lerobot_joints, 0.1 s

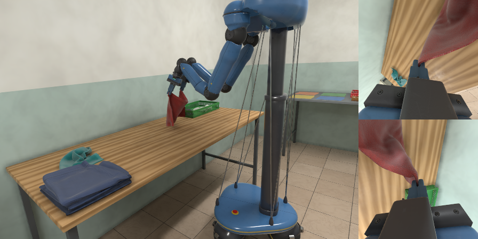R joints -13 22 111 -4 -110 -83, 586 -116 294, 40 2 -91, 91 5 40, 4. L joints -20 22 110 -20 -111 -72, 575 109 296, 41 19 -89, -89 -11 -43, 4. Torso joints 767. Base. Camera -211 1449 505, 46 -85 -26, -89 -46 -5
{"right_j1.pos": -13.0, "right_j2.pos": 22.0, "right_j3.pos": 111.2, "right_j4.pos": -4.4, "right_j5.pos": -109.7, "right_j6.pos": -82.6, "right_grip.pos": 4, "left_j1.pos": -20.2, "left_j2.pos": 22.0, "left_j3.pos": 110.4, "left_j4.pos": -20.0, "left_j5.pos": -111.4, "left_j6.pos": -71.9, "left_grip.pos": 4, "t1.pos": 766.9, "forward.pos": 0.0, "left.pos": 0.0, "turn_left.pos": 0.0}

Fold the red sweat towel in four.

{"right_j1.pos": -15.2, "right_j2.pos": 20.5, "right_j3.pos": 114.0, "right_j4.pos": -6.5, "right_j5.pos": -110.1, "right_j6.pos": -79.3, "right_grip.pos": 0, "left_j1.pos": -19.0, "left_j2.pos": 20.5, "left_j3.pos": 113.1, "left_j4.pos": -20.8, "left_j5.pos": -111.5, "left_j6.pos": -80.4, "left_grip.pos": 6, "t1.pos": 766.9, "forward.pos": -0.1, "left.pos": -0.1, "turn_left.pos": 0.0}
